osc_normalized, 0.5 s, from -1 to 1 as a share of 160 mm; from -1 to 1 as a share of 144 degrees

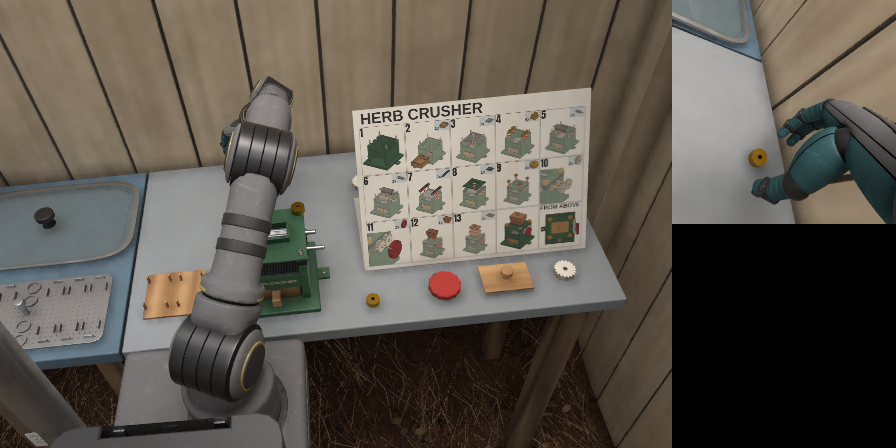R 606 12 80, -2 -1 -100, 68 73 -2, 51, tips 13 7 104, 18 71 105, 3 72 105. Base. Camera -371 -164 956, 66 0 -75, -6 -100 -5

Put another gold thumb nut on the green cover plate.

[0.027, 0.020, -0.013, 0.001, -0.001, 0.005, -0.27, 0.000, 0.000, 0.000, 0.000, 0.000, 0.000, 0.000, 0.000, 0.000, 0.000, 0.000, 0.000]
